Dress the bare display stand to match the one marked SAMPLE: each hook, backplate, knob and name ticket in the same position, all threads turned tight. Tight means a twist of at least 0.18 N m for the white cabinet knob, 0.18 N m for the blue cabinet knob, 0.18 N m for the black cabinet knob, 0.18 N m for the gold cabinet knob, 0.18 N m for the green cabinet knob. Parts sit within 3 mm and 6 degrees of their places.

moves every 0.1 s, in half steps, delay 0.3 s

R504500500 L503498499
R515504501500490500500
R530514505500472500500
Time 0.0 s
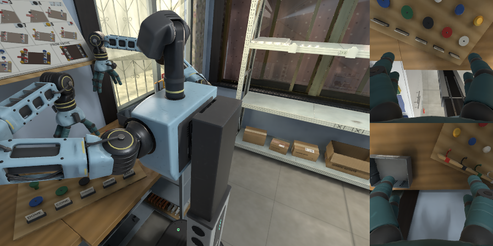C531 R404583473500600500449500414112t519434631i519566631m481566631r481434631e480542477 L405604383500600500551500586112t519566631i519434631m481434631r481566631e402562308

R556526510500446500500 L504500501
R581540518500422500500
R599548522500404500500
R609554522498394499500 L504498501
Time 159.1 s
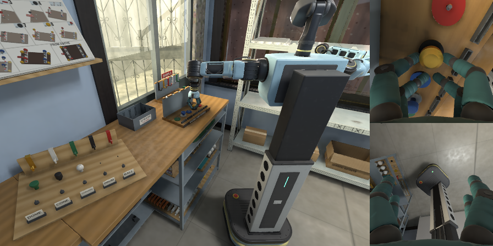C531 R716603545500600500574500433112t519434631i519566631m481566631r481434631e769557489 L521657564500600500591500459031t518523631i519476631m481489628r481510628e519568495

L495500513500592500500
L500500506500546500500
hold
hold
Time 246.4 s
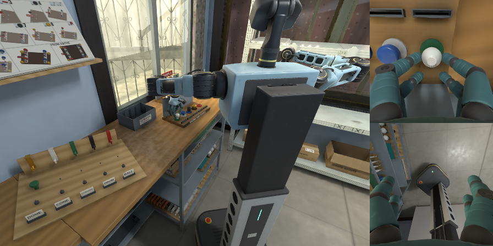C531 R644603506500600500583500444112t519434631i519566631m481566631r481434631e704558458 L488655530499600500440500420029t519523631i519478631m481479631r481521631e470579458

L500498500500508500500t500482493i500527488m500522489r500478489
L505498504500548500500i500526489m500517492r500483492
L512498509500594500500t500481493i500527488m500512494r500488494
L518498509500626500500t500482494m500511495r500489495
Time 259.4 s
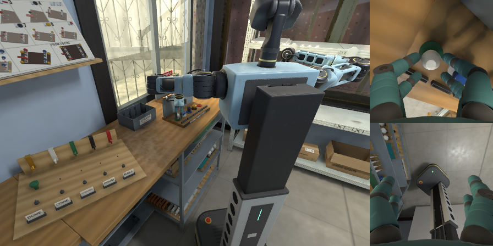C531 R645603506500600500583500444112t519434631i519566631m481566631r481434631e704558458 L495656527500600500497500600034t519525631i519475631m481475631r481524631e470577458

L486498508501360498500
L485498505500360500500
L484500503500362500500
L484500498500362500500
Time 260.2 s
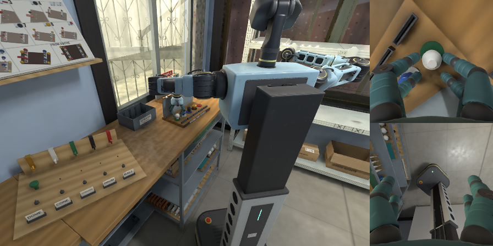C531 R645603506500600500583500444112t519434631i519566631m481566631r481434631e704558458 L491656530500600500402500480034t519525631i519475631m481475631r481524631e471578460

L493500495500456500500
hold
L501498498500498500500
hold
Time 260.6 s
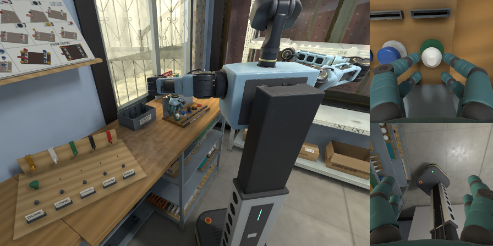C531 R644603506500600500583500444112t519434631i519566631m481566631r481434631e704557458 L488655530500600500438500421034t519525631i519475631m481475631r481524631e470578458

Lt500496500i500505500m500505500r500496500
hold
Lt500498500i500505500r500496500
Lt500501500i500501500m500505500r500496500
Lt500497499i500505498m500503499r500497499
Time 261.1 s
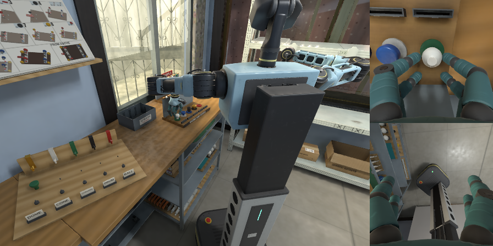C531 R645603506500600500583500444112t519434631i519566631m481566631r481434631e704557458 L488655530500600500441500420030t519523631i519477631m481477631r481523631e470578459

Lt500490497i500515495m500512496r500488496
Lt500483494i500523490m500520491r500480491
Lt500482493i500526489m500521490r500479490
L501498498500508500500t500482494i500526489m500515493r500485493
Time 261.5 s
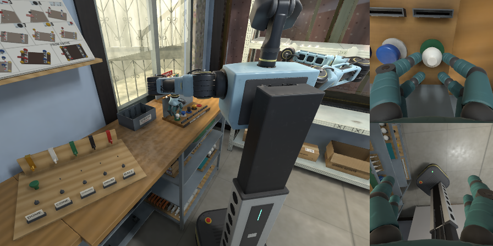C531 R645603506500600500583500444112t519434631i519566631m481566631r481434631e704557458 L488655530500600500441500420029t519523631i519479631m481482630r481519630e470578459

L505498504500548500500r500490496
L512498509500596500500
L518500509500628500500
L521500506500638500500
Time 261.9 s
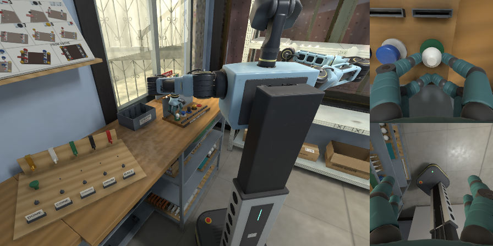C531 R644603506500600500583500444112t519434631i519566631m481566631r481434631e704557458 L488655530500600500438500422025t519521630i519480631m481495626r481506625e470578459

L523500502500640500500
L523500496500640500500
L522500491500642500500
L520500486500642500500
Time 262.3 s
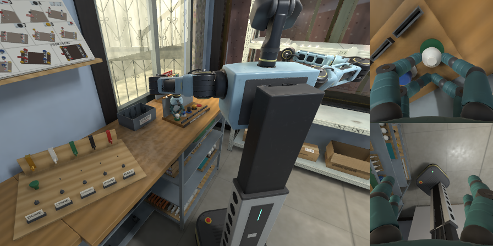C531 R644603506500600500583500444112t519434631i519566631m481566631r481434631e704557458 L491655532500600500401500487025t519521630i519480631m481495626r481506626e472578460

L517500483500640500500
L514500480500640500500
L508500478500640500500e490490492
L505500476500642500500e488486491
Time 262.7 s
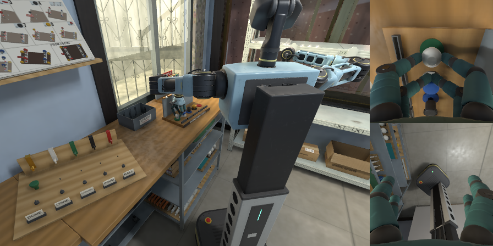C531 R644603506500600500583500444112t519434631i519566631m481566631r481434631e704557458 L494656530500600500427500569025t519521630i519480631m481495626r481506626e472578461

L500500477500640500500
L496500477500640500500
L491500479498640499500
L486500480498642499500
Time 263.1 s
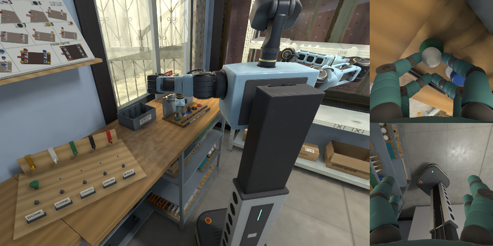C531 R644603506500600500583500444112t519434631i519566631m481566631r481434631e704558458 L496656527499600500507500600025t519521630i519479631m481495626r481506626e470576459

L482500485500642500500
L481500489500642500500
L479500494500640500500
L477500498500640500500
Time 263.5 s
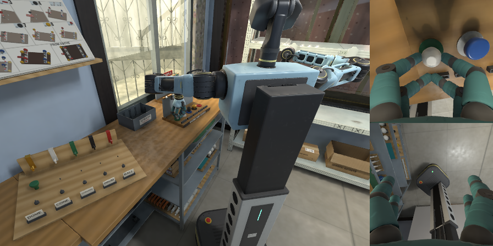C531 R644603506500600500583500444112t519434631i519566631m481566631r481434631e704558458 L494656523500600500581500559025t519521630i519479631m481495626r481506626e468575456

L478500502500642500500e500490504
L480500507499642502500e505490510
L482500513499642502500e508494514
L485500516499640502500e510504512
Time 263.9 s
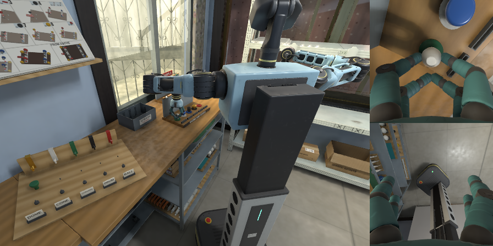C531 R644603506500600500583500444112t519434631i519566631m481566631r481434631e704558458 L490656522500600501597500475025t519521630i519479631m481495626r481506626e466575454

L491500518500640500500e511504515
L495500519500632500500
L498500512500592500500
L500500506499546502500
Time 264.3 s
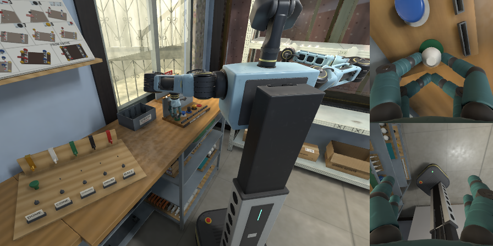C531 R645603506500600500583500444112t519434631i519566631m481566631r481434631e704558458 L487656525500600500542501409025t519521630i519479631m481495626r481506626e467573456

hold
hold
L501500498500500500500
hold
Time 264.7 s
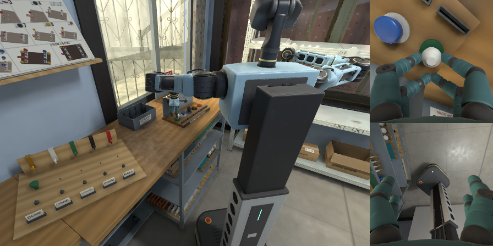C531 R645603506500600500583500444112t519434631i519566631m481566631r481434631e704558458 L487656527500600500492500400025t519521630i519479631m481495626r481506626e468574458

Lt500487496i500521492m500508496r500492496
L501500498500498500500t500496499i500507498m500503499r500497499
L501500498500496500500t500501500i500499500m500499500r500501500
L501500496500492500500t500503500i500497500m500497500r500503500
L504500495500480500500t500504500i500496500m500496500r500504500
L508500490500442500500
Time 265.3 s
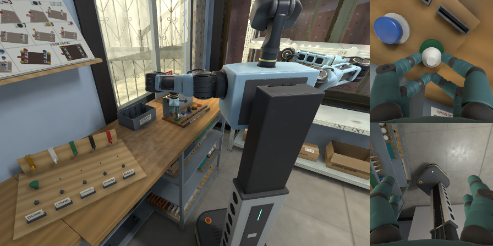C531 R644603506500600500583500444112t519434631i519566631m481566631r481434631e704558458 L487656527500600500492500400027t519522631i519479631m481494626r481506627e468574458

L509498486502402501500t500501500i500499500m500495501r500506501
L509498482502374501500t500499500m500490503r500510503
L509498482500364500500m500488503r500511503
L512500485501362498500m500489503r500510503
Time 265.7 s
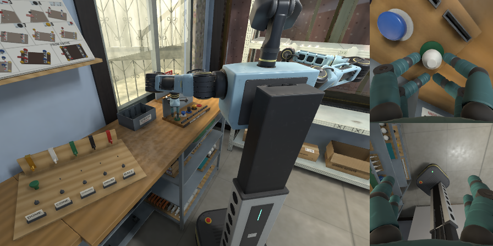C531 R644603506500600500583500444112t519434631i519566631m481566631r481434631e704558458 L488656527500600500515500401035t519526631i519475631m481490627r481510627e468574458

L513500488501362498500r500507502
L514500492500362500500m500496501e501496503
L517498496500362500500t500501500m500497501r500503501e504498506
L517498500500362500500e506502507
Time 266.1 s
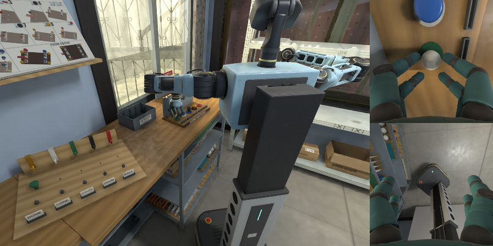C531 R645603506500600500583500444112t519434631i519566631m481566631r481434631e704558458 L489656524500600500583500445033t519524631i519475631m481479630r481521630e467574456

L516500502500362500500e507508505
L514500503500362500500e508508507
L512498507502362501500e508502512
L511500511502362501500
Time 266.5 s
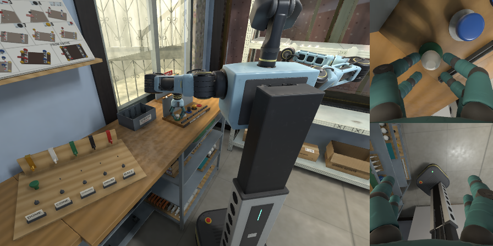C531 R645603506500600500583500444112t519434631i519566631m481566631r481434631e704557458 L492656524500600500596500528034t519525631i519475631m481475631r481524631e467574456

L508498514500362500500
L505498515501362498500
L501500513500362500500
L497500514500362500500
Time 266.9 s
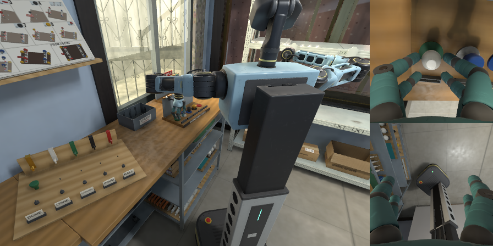C531 R644603506500600500583500444112t519434631i519566631m481566631r481434631e704558458 L494656526499600500541500591034t519525631i519475631m481475631r481525631e468575457

L493498512500362500500
L489498511502362501500
L488498510502362501500
L486500510502364501500
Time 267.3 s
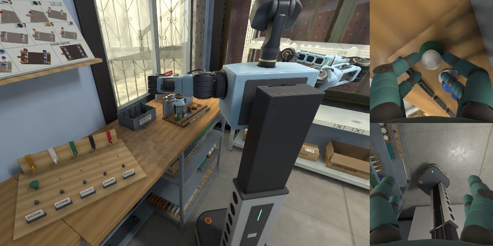C531 R645603506500600500583500444112t519434631i519566631m481566631r481434631e704558458 L494656528500600500457500590034t519525631i519475631m481475631r481525631e470577459

L485498511500370500500e509498510
L489498507500410500500
hold
hold
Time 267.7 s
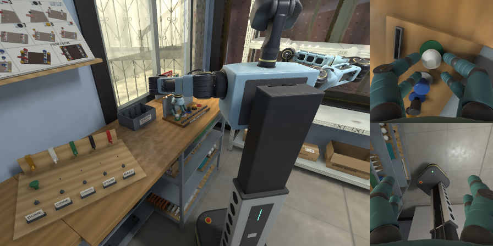C531 R645603506500600500583500444112t519434631i519566631m481566631r481434631e704558458 L492656531500600500404499527034t519525631i519475631m481475631r481525631e471578460

hold
hold
Lt500496500i500505500m500505500r500495500
hold
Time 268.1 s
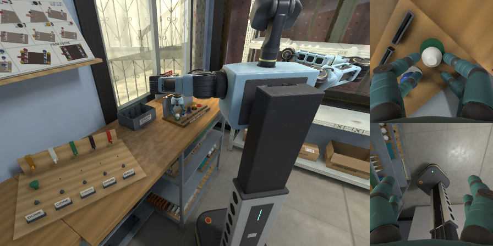C531 R645603506500600500583500444112t519434631i519566631m481566631r481434631e704558458 L491656532499600500400499498034t519525631i519475631m481475631r481525631e472577461

Lt500496500m500505500r500495500
Lt500501500i500499500m500505500r500495500
Lm500505500r500495500
Lm500505500r500495500
Lm500505500r500495500
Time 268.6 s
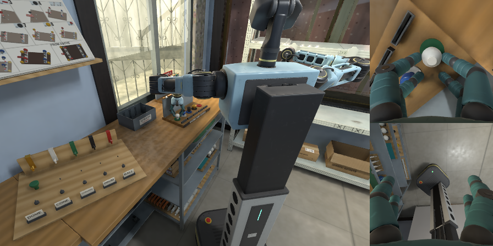C531 R645603506500600500583500444112t519434631i519566631m481566631r481434631e704558458 L491656532499600500400499498029t519523631i519478631m481480631r481520631e472577461

Lm500505500r500495500
Lm500505500r500495500
Lm500505500r500495500
Lm500505500r500495500
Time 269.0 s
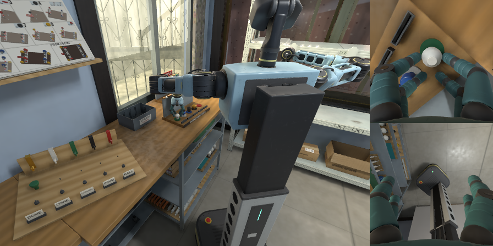C531 R645603506500600500583500444112t519434631i519566631m481566631r481434631e704558458 L491656532499600500400499498031t519524631i519477631m481486631r481514631e472577461

Lm500505500r500495500
Lm500505500r500495500
Lt500496499i500508498m500506497r500493497
Lt500485495i500524491m500520488r500479488
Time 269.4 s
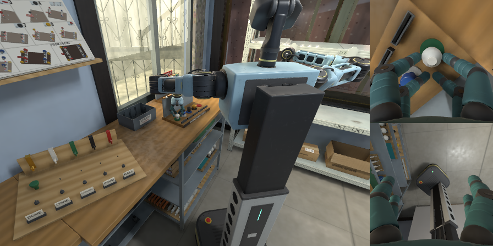C531 R645603506500600500583500444112t519434631i519566631m481566631r481434631e704558458 L491656532499600500400499498031t519524631i519477631m481491631r481509631e472577461

Lt500499501i500500501m500503500r500497500
Lt500492498i500514495m500515493r500485493
Lt500482493i500528487m500528483r500472482
Lt500474488i500539478m500536472r500463471
Lr500464471
L505500498500526500500i500538478m500536471r500464471
L512500496500572500500
L518500492500614500500
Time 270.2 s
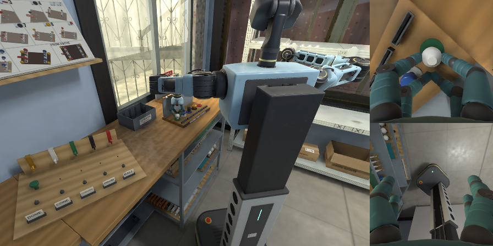C531 R645603506500600500583500444112t519434631i519566631m481566631r481434631e704558458 L491656532499600500400499498025t519521630i519480630m481495631r481505631e472577461

L519500488500636500500
L517500483500642500500
L514500480500642500500
L510500478500642500500
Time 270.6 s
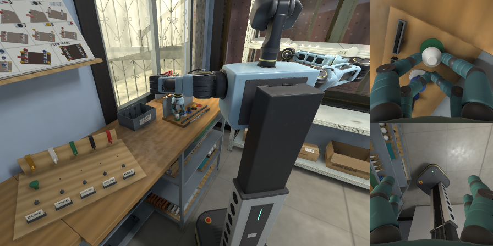C531 R645603506500600500583500444112t519434631i519566631m481566631r481434631e704558458 L493656531500600500406500534024t519521630i519480630m481495631r481505631e472577461

L505500476500642500500
L500500477500642500500
L496500477500642500500e489492489
L491500478500644500500e488490487
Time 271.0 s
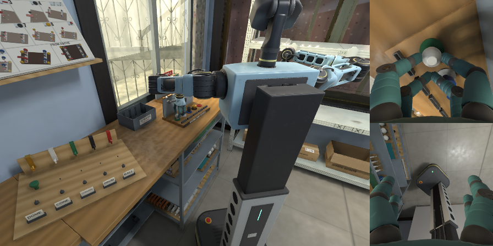C531 R645603506500600500583500444112t519434631i519566631m481566631r481434631e704558458 L496656528500600500467500594024t519521630i519480630m481495631r481505631e471577460

L486500480500644500500e488490487
L483500483498642499500e490492488
L481500489498642499500e493494491
L479500494500642500500e494494493
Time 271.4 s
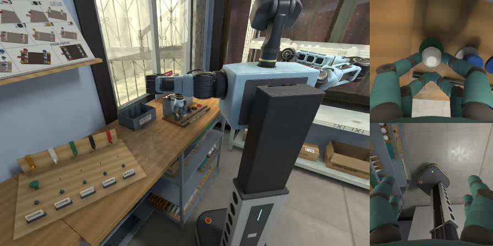C531 R644603506500600500583500444112t519434631i519566631m481566631r481434631e704557458 L495656524499600500553500585024t519520630i519480630m481495631r481505631e468575457

L477500498500644500500
L478500502500644500500
L480500507500644500500
L486500510500616500500
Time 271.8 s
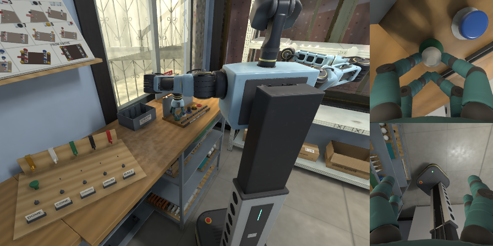C531 R644603506500600500583500444112t519434631i519566631m481566631r481434631e704557458 L492656522500600500599500512024t519520630i519480630m481495631r481505631e466574455

L493500506500570500500
hold
hold
hold
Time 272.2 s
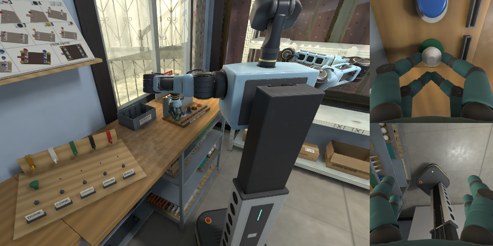C531 R644603506500600500583500444112t519434631i519566631m481566631r481434631e704558458 L488656523500600500575500433024t520520630i519480630m481495631r481505631e466574455

hold
Lt499487495i500521491m500520488r500479488
L501500498500502500500t500501500i500501500m500499500r500499500
Lt500502500i500498500m500498500r500502500
Lt500504500i500496500m500496500r500504500
Lt500509501i500491500m500487500r500514500
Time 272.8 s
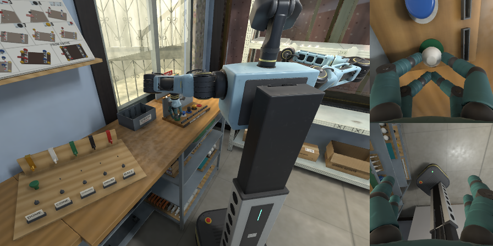C531 R644603506500600500583500444112t519434631i519566631m481566631r481434631e704558458 L488656524500600500566500425025t520521630i519480631m481495631r481505631e466574455

L501496496t499511501i500490500m500482500r500519500
L501478498t499505501i500495500m500484500
L499456497t499497500i500502500
L492428493500490500500t499494500
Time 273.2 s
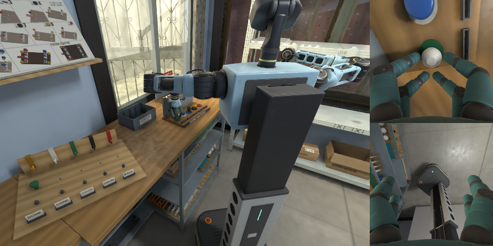C531 R645603506500600500583500443112t519434631i519566631m481566631r481434631e704558458 L488656524500600500565500424038t520528630i519474631m481487631r481513632e466574455

L482410487500474500500
L461420473500444500500
L439444458500418500500
L425466450498398499500
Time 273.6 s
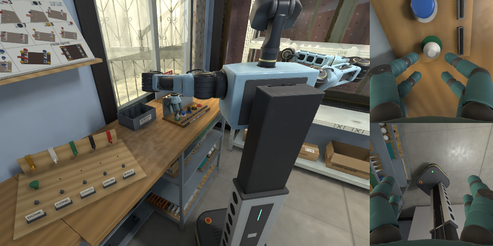C531 R645603506500600500583500444112t519434631i519566631m481566631r481434631e704558458 L487647523500600501568500426039t519527631i519473631m481474631r481526631e465571453

L420478446498392499500e474484443
L419482448497392501500
L421482449499392502500
L422482447499392502500
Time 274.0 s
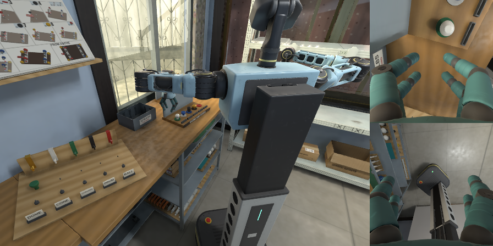C531 R645603506500600500583500444112t519434631i519566631m481566631r481434631e704558458 L476637516500600501595500469037t518526631i519473631m481474631r481526631e460567444

L422482447500392500500
L422482447500392500500
L422482447500392500500
L424484448499392502500
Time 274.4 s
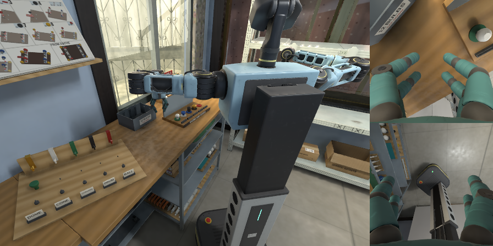C531 R644603506500600500583500444112t519434631i519566631m481566631r481434631e704558458 L462634507499600500593500536037t518526631i519474631m481474631r481526631e456565433

L424484448499392502500
L425484450500394500500
L428484452500398500500
L439486458500414500500
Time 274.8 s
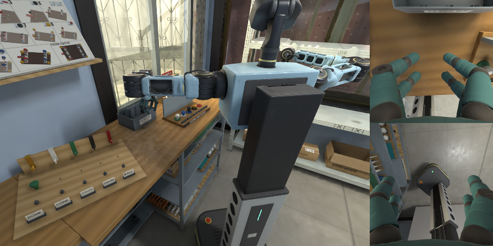C531 R644603506500600500583500444112t519434631i519566631m481566631r481434631e704558458 L448631498500600500550500587037t518526631i519474631m481474631r481526631e454565423

L454488468499436502500
L474492479499462502500
hold
L499498497
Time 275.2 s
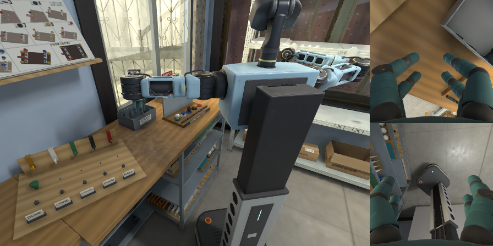C531 R644603506500600500583500444112t519434631i519566631m481566631r481434631e704558458 L435629490500600500492500600037t518526631i519474631m481474631r481526631e454564416

hold
hold
hold
hold
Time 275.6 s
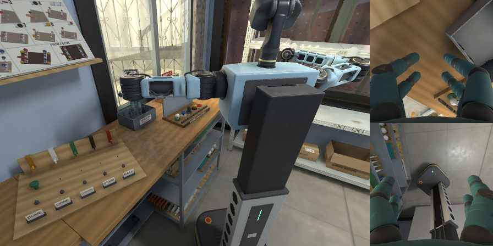C531 R644603506500600500583500444112t519434631i519566631m481566631r481434631e704558459 L433628488499600500480500598037t518526631i519474631m481474631r481526631e454564415

L503498499
L504498500
hold
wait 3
B498505504
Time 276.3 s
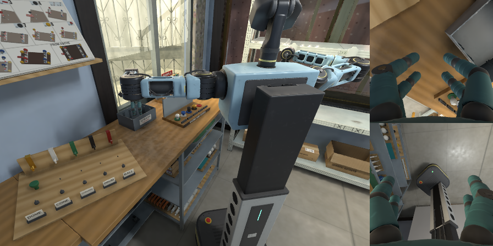C531 R644603506500600500583500444112t519434631i519566631m481566631r481434631e704558459 L433628489499600500481500598037t518526631i519474631m481474631r481526631e454564415

B494514511
B489525519
L490502492501500498500 B485534527
B481542534
B478549539
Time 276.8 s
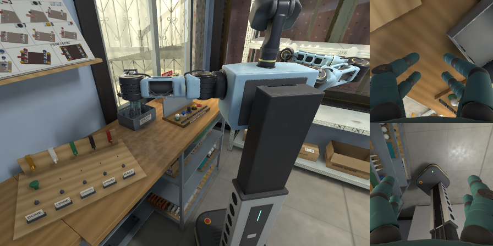C531 R642604507499600500583500445112t519434631i519566631m481566631r481434631e701558459 L431628486499600499479500598037t518526631i519474631m481474631r481526631e451564412

B475554543
B474557546
B473558547
L501500496 B473558547
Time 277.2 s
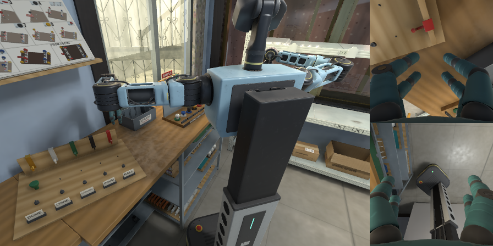C531 R615603500500600500588500453112t519434631i519566631m481566631r481434631e679558459 L407628459500600500470500595037t518526631i519474631m481474631r481526631e436564388

B473556545
B475552542
B479547538
B482540533
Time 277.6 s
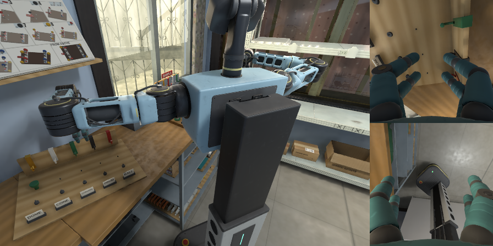C531 R579603487500600500594500466112t519434631i519566631m481566631r481434631e649558456 L379628417500600500457500590037t518526631i519474631m481474631r481526631e418564351

B486532526
B490523518
B495513510
hold
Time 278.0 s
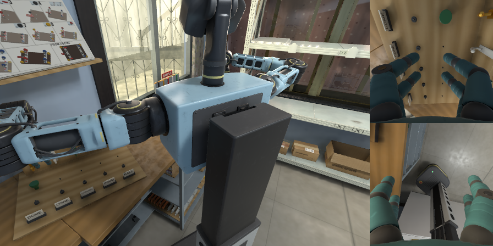C531 R551603473500600500597500477112t519434631i519566631m481566631r481434631e624558450 L360629379500600500446500584037t518526631i519474631m481474631r481526631e407564319

hold
hold
hold
hold
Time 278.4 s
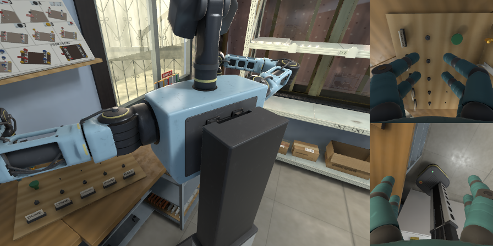C531 R542603468500600500598500481112t519434631i519566631m481566631r481434631e616558448 L355628368500600500443500582037t518526631i519474631m481474631r481526631e404564309

L492516504t500501500i500499500m500499500r500501500
L485532518
L473556537
L465572547500498500500
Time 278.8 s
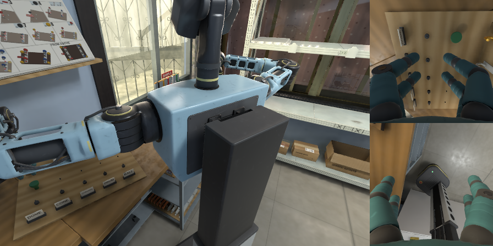C531 R543603469500600500598500481112t519434631i519566631m481566631r481434631e616558448 L356628369500600499443500582037t518526631i519474631m481474631r481526631e404564310

L459586553
L458590550
L466592540
L477586528
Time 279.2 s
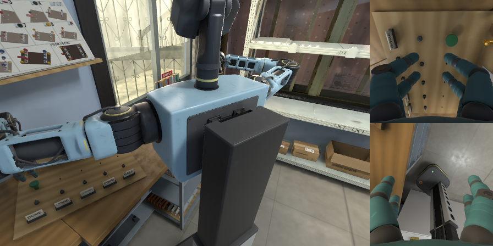C531 R543603468500600500598500481112t519434631i519566631m481566631r481434631e616558448 L351637374501600499443501582038t518527631i519473631m481473631r481527631e401566318

L488570515
L497550507
L500528500501498503500
L503512499
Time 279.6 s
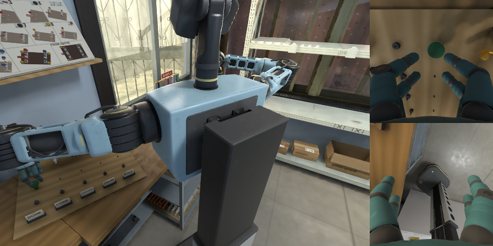C531 R543603468500600500598500481112t519434631i519566631m481566631r481434631e617558448 L345653382502600499443501582038t518527631i519473631m481473631r481527631e399573334

hold
hold
L502498501
L502496501501502503500
